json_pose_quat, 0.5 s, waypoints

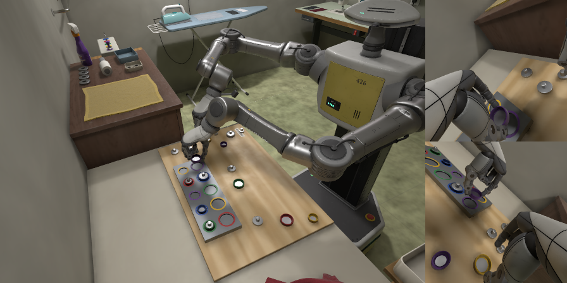R 590 -304 70, 1 0 -100, 100 8 1, 31, tips 13 18 134, 16 83 135, 6 47 80, -11 43 71. L 711 -178 76, 0 0 -100, -87 50 0, 21, tips 14 -25 134, 16 -76 135, 7 -48 68, -11 -47 60. Base. Camera 1003 483 713, -38 -68 -62, -84 53 -7
{"right": {"position": [0.590, -0.304, 0.070], "rotation": [0.004, 0.677, 0.736, 0.002], "gripper": 0.031, "thumb": [0.013, 0.018, 0.134], "index": [0.016, 0.083, 0.135], "middle": [0.006, 0.047, 0.080], "ring": [-0.011, 0.043, 0.071]}, "left": {"position": [0.711, -0.178, 0.076], "rotation": [0.000, -0.499, 0.866, -0.002], "gripper": 0.021, "thumb": [0.014, -0.025, 0.134], "index": [0.016, -0.076, 0.135], "middle": [0.007, -0.048, 0.068], "ring": [-0.011, -0.047, 0.060]}, "base": [0.000, 0.000, 0.000]}

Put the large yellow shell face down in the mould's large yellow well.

{"right": {"position": [0.591, -0.302, 0.033], "rotation": [-0.001, 0.677, 0.736, 0.002], "gripper": 0.027, "thumb": [0.014, 0.022, 0.134], "index": [0.016, 0.079, 0.135], "middle": [0.007, 0.047, 0.080], "ring": [-0.011, 0.043, 0.070]}, "left": {"position": [0.710, -0.179, 0.046], "gripper": 0.006, "thumb": [0.014, -0.028, 0.133], "index": [0.017, -0.073, 0.135], "ring": [-0.011, -0.046, 0.060]}}
